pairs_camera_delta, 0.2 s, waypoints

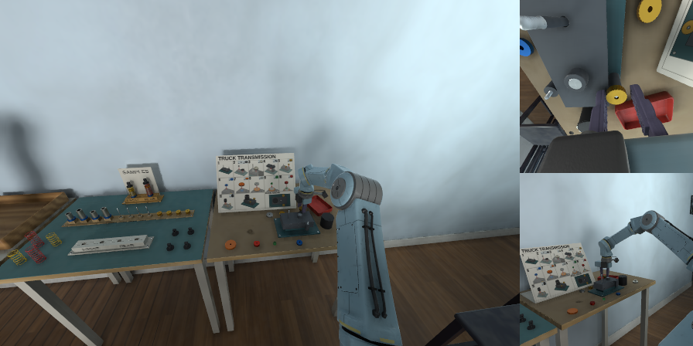R 210 177 906, 0 86 51, -29 -48 83, 31. Camera 1488, 0 -86 -51

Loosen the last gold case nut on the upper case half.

position x=-5 y=+1 z=-3 rotation rx=+0.0 ry=+19.5 rz=+11.4 grip=+3
